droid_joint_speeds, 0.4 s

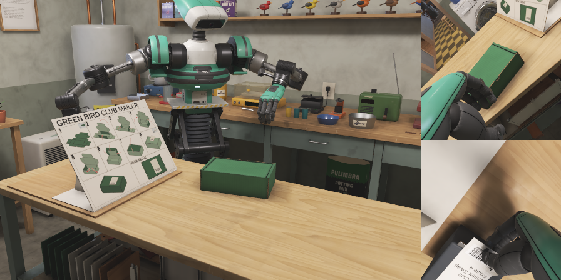R joints 44 68 -42 62 86 -99 34, 376 -498 92, -58 60 -56, 39 -40 -83, 0, tips 15 42 124, 20 53 125, 3 53 126, -12 48 122, -28 50 109. L joints 59 49 -50 100 80 -69 -14, 519 148 199, 0 -1 -100, -58 81 -1, 36, tips 15 -21 124, 21 -72 125, 4 -72 125, -12 -74 122, -27 -75 109. Torso joints 313. Base. Camera 1828 -445 522, -93 26 -28, 27 96 0

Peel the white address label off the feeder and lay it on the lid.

[0.06, 0.08, 0.05, 0.11, 0.03, -0.14, 0.07, 0.99, -0.002, -0.003, 0.000, 0.000, 0.000, 0.000, 0.000, 0.000, 0.000, 0.000, 0.000, 0.000, 0.000, 0.000, 0.000, 0.00, 0.01, 0.00, 0.00, 0.00, 0.00, 0.00, 0.62, 0.000, 0.000, 0.000, 0.000, 0.000, 0.000, 0.000, 0.000, 0.000, 0.000, 0.000, 0.000, 0.000, 0.000, 0.000, 0.000, 0.000, 0.000, 0.000]
